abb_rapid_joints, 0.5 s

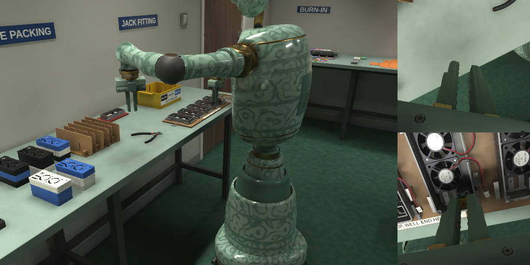R joints 83 63 -96 123 -135 92 38, 391 -272 52, 1 0 -100, -5 -100 0, 10. L joints 110 75 -99 107 -123 110 -50, 442 410 193, 1 0 -100, -72 -70 -1, 13. Torso joints 301. Base. Camera -357 1397 607, 42 -82 -38, -89 -46 0
T_ROB_R: MoveAbsJ [83.1,63.0,-96.3,123.0,-134.9,91.6,37.9], vmax, fine, tool0;
T_ROB_R: g_MoveTo 9.9;
T_ROB_L: MoveAbsJ [109.7,75.4,-99.1,107.3,-122.7,110.0,-49.6], vmax, fine, tool0;
T_ROB_L: g_MoveTo 13.5;
Set_torso [301.5];
Set_base [0.0,0.0,0.0];

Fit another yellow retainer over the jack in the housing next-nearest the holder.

T_ROB_R: MoveAbsJ [82.2,62.3,-96.6,122.3,-135.9,91.4,39.0], vmax, fine, tool0;
T_ROB_R: g_MoveTo 0.4;
Set_base [0.1,0.1,0.0];
